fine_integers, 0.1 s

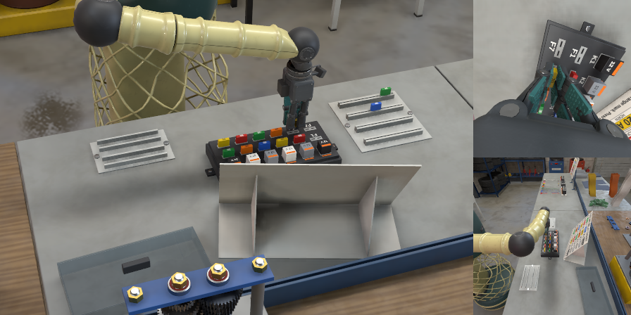R 718 -9 83, 0 0 -100, 96 -27 -1, 8. Base. Camera 1934 -1039 1336, -62 43 -66, 56 83 2
71832,-930,8279,-24954,-19007,33,824,0,0,0

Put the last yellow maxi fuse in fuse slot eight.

71779,-1078,7954,-24960,-19009,36,40,1,0,4
